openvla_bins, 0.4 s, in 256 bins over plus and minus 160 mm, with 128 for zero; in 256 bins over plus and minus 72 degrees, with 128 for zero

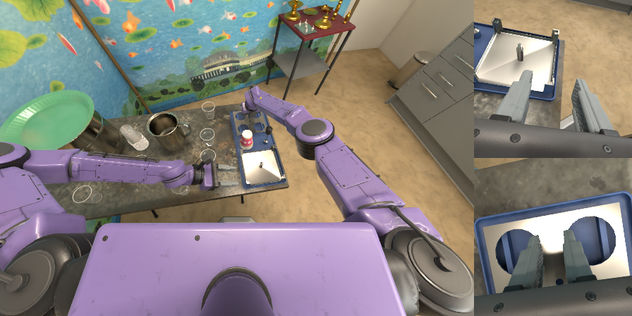R 62 -241 868, -6 5 100, 99 -14 7, 27. L -16 69 591, 86 10 51, 16 88 -44, 50. Base. Head 0 63. Camera 697, 0 -45 -89

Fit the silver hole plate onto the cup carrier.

129 103 67 128 128 128 47 128 128 128 128 128 128 135 128 128 128 128 128
